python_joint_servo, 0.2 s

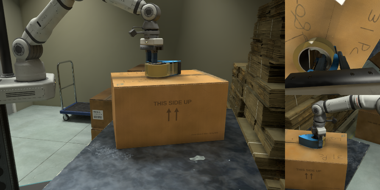R joints 36 43 71 0 66 -49, 588 -390 280, 1 0 -100, -22 98 0, 31. Torso joints 584. Camera 223 -1342 413, 31 92 -25, 95 -32 -1
arm.servo_j([0.636, 0.754, 1.236, 0.000, 1.145, -0.858])
arm.gripper.move(0.031)
torso.move(0.584)

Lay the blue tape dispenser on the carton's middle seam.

arm.servo_j([0.635, 0.753, 1.241, 0.000, 1.137, -0.857])
arm.gripper.move(0.026)
